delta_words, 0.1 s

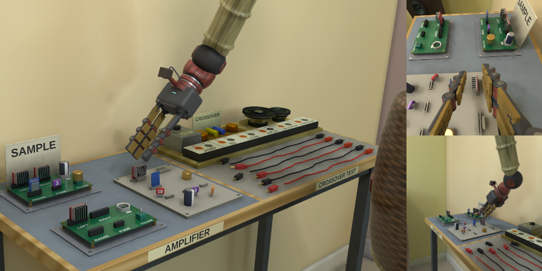R -115 427 1222, -51 69 -51, -71 0 71, 31. Camera 509, 2 30 95, 100 -6 0

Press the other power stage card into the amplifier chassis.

R right 0 tipaway 0
